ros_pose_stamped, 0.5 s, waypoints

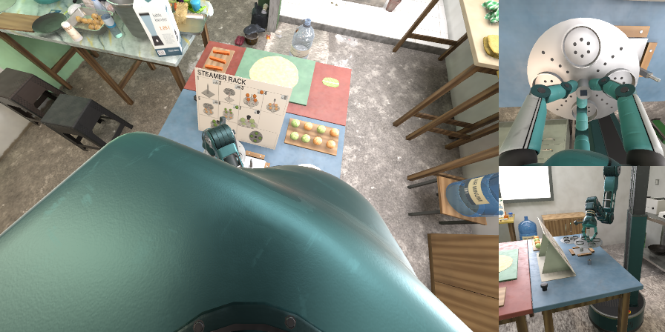R 239 304 133, 5 -5 -100, -14 -99 4, 17, tips 0 -16 152, 18 11 152, -12 7 152. Base. Head 37 70. Camera 73 33 793, 28 21 -94, 61 -80 0
pose: {position: {x: 0.2386, y: 0.3044, z: 0.1333}, orientation: {x: 0.997, y: -0.071, z: 0.025, w: 0.024}}
gripper: {position: 0.0170}
thumb: {thumb_x: 0.0000, thumb_y: -0.0159, thumb_z: 0.1519}
index: {index_x: 0.0183, index_y: 0.0105, index_z: 0.1518}
middle: {middle_x: -0.0116, middle_y: 0.0067, middle_z: 0.1515}
base: {forward: 0.0000, left: 0.0000, turn_left: 0.000}
head: {pan: 0.651, tilt: 1.217}

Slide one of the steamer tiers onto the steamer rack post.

pose: {position: {x: 0.2678, y: 0.2474, z: 0.1861}, orientation: {x: 0.996, y: -0.086, z: 0.009, w: -0.008}}
gripper: {position: 0.0023}
thumb: {thumb_x: 0.0000, thumb_y: 0.0041, thumb_z: 0.1409}
index: {index_x: -0.0071, index_y: -0.0041, index_z: 0.1356}
middle: {middle_x: 0.0120, middle_y: -0.0075, middle_z: 0.1339}
